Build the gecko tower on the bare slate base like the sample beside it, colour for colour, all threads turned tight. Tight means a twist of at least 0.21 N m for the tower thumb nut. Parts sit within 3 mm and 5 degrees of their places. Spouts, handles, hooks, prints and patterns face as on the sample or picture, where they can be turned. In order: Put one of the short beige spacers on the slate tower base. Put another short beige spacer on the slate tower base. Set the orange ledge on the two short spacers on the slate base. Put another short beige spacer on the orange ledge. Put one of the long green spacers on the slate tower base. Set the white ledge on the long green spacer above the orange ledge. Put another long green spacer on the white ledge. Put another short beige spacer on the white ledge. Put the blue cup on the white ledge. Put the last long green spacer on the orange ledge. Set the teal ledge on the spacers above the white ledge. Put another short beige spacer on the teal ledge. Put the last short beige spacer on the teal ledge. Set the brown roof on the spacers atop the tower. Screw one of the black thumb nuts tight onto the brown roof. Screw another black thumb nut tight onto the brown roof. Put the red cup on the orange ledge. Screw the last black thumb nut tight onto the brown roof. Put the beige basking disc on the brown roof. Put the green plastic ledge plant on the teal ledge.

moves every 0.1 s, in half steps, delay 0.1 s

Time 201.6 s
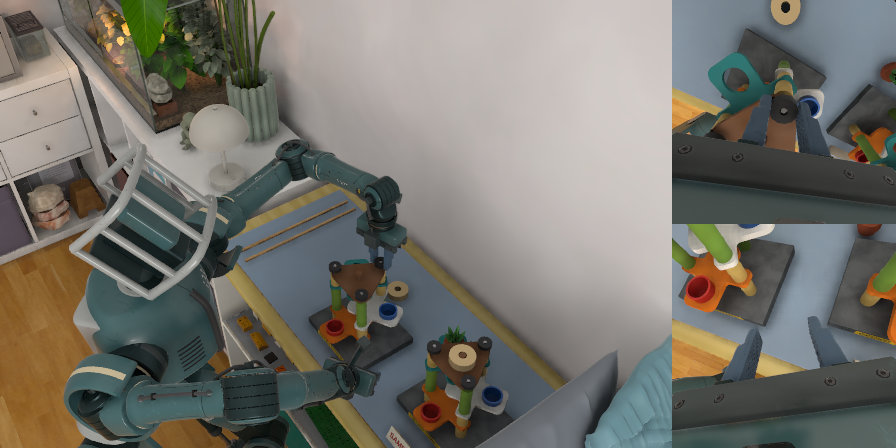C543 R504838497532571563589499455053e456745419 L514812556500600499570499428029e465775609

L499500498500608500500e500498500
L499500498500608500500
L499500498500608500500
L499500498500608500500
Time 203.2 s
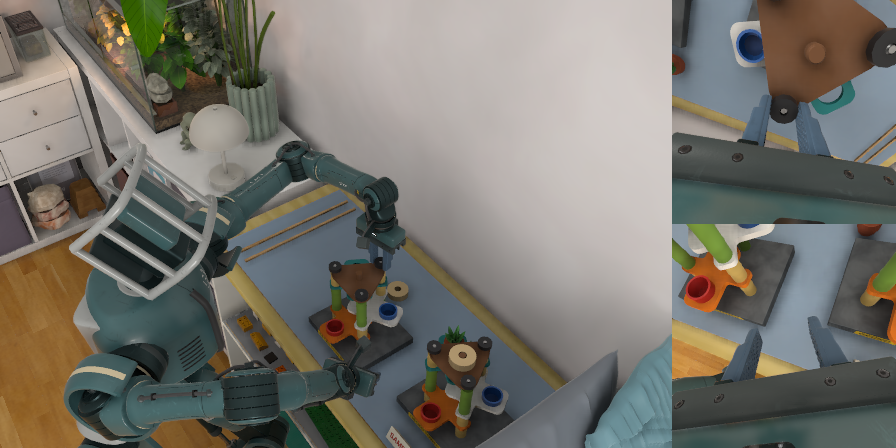C543 R504838497532571563589499455053e456745419 L514812555501600500434501575029e465776609

L498500501500608500500
L498500501500608500500
L498500501500600500500e498496501
L498500501500564500500
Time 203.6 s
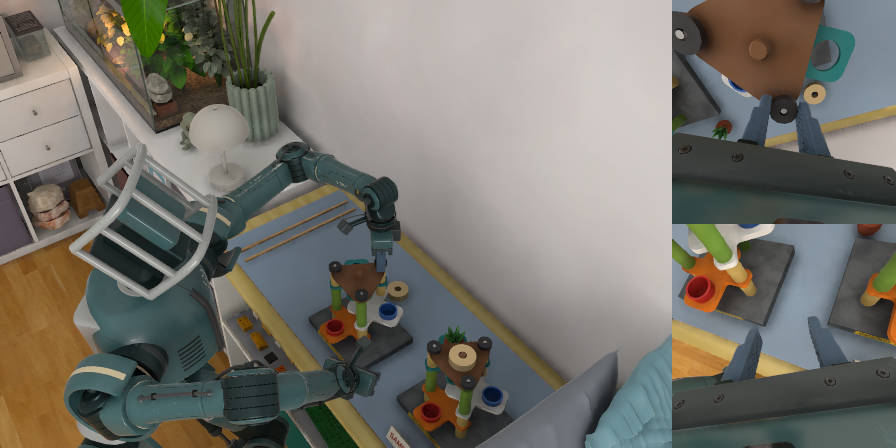C543 R504838497532571563589499455053e456745419 L514812556501600500508500600029e465777609

hold
hold
hold
L498500501500500500511
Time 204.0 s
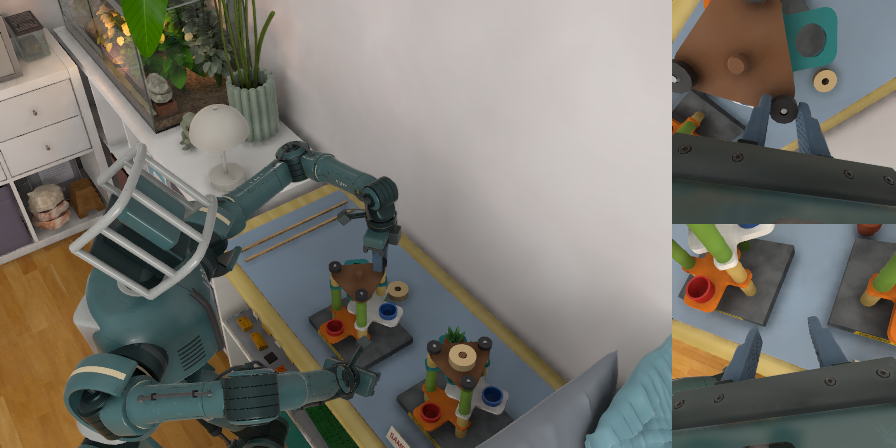C543 R504838497532571563589499455053e456746419 L514812556501600499536500593029e465776609

hold
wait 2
L502500499
L502500499
L502500499501476502500
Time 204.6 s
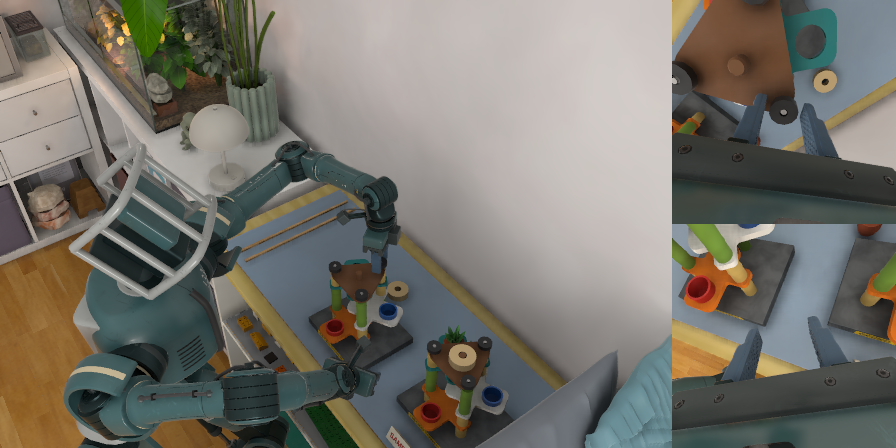C543 R504838497532571563589499455053e456746419 L514812556501600499536500593040e465776609

L502500499501436502500
L500500500500406500500
L500500500500398500500
L500500500500396500500
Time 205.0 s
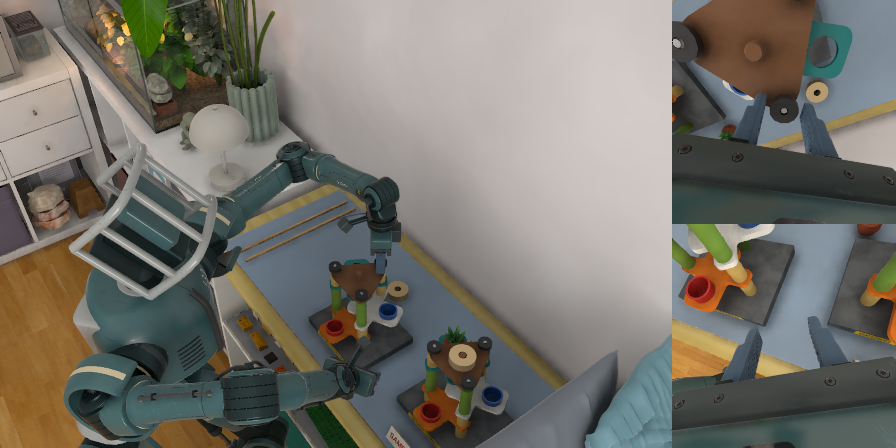C543 R504838497532571563589499455053e456746419 L514812556501600500496500600040e465777609

L500500500500396500500e498494501
L500500500500396500500
L500500500500396500500
L500500500500394500500
